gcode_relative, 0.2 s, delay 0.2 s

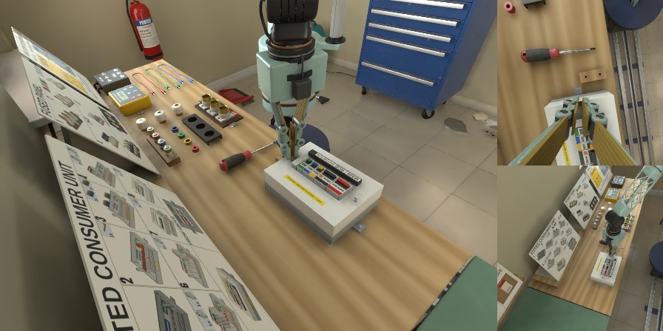R 770 283 92, 1 0 -100, -70 71 -1, 7. Base. Camera 1275 464 534, -63 -39 -67, -44 89 -10

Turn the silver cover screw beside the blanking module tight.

G91 G1 X-0.7 Y2.1 Z0.0 A0.4 B0.3 C-17.3 S5.0
